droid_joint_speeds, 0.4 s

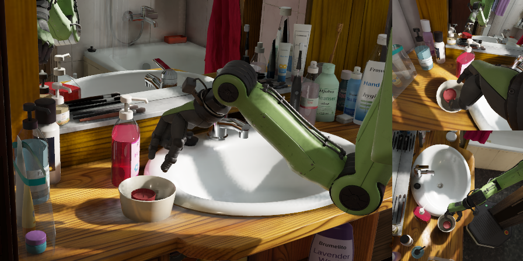R joints 9 11 121 -90 58, 525 -208 960, 28 34 -90, 70 -72 -5, 32, tips 15 14 124, 15 79 126, 6 44 74, -10 40 66. Torso joints 758. Camera 103 865 1477, 29 -88 -37, -94 -33 5

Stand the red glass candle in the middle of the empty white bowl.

[-0.02, 0.01, 0.04, -0.04, 0.00, 0.66, 0.000, 0.000, 0.000, 0.000, 0.000, 0.000, 0.000, 0.000, 0.000, 0.000, 0.000, 0.000, 0.000]
